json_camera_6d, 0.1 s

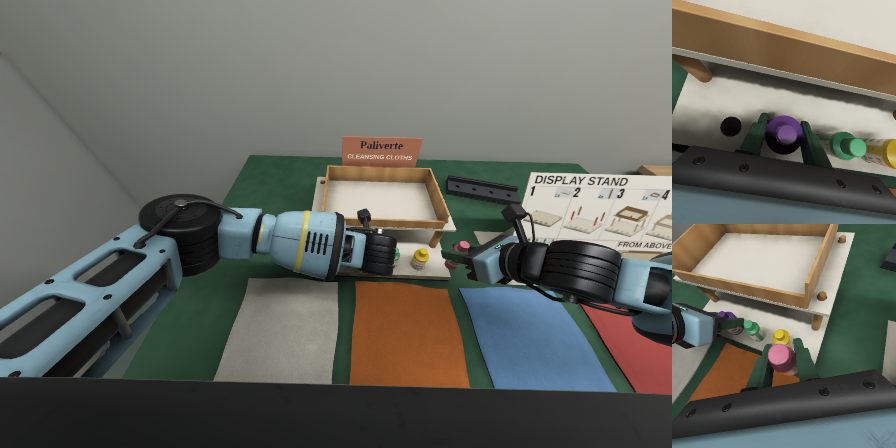R 266 62 508, -35 -2 94, 88 -36 32, 27. L 80 79 617, 3 12 99, 100 6 -4, 42. Base. Camera 1372, 0 -67 -74
{"right": {"position": [0.266, 0.062, 0.508], "rotation": [-0.330, -0.933, -0.142, 0.877, -0.359, 0.318], "gripper": 0.027}, "left": {"position": [0.080, 0.079, 0.617], "rotation": [0.064, -0.991, 0.117, 0.997, 0.059, -0.042], "gripper": 0.042}, "base": [0.000, 0.000, 0.000]}

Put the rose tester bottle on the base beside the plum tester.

{"right": {"position": [0.266, 0.062, 0.508], "rotation": [-0.330, -0.933, -0.142, 0.877, -0.359, 0.318], "gripper": 0.013}, "left": {"position": [0.080, 0.083, 0.619], "rotation": [0.064, -0.991, 0.116, 0.997, 0.059, -0.042], "gripper": 0.028}, "base": [0.000, 0.000, 0.000]}
